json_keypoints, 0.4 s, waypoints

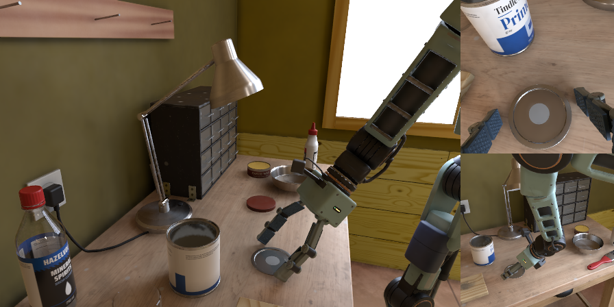R 575 -86 790, 63 -12 -77, -18 -98 0, 105. Camera 853 383 1192, -34 -88 -33, -93 36 1
{"arm": {"points": [499.1, -72.0, 882.1, 585.7, -24.4, 789.8, 563.6, -147.2, 790.1]}}

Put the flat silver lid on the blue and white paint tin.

{"arm": {"points": [497.5, -70.0, 882.0, 581.8, -34.9, 789.3, 564.1, -134.2, 790.3]}}
